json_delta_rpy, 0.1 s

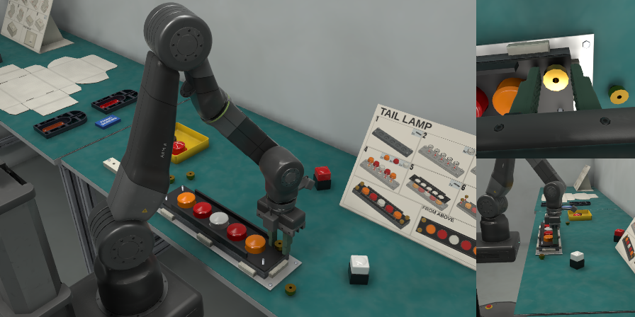R 368 -186 57, 0 0 -100, -3 -100 0, 32. Base. Camera -335 -735 902, 60 58 -55, 69 -73 -2

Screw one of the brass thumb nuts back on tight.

{"arm": {"position": {"x": -0.5, "y": 0.0, "z": 0.1}, "rotation": {"roll": 0.0, "pitch": 0.0, "yaw": 12.4}}}
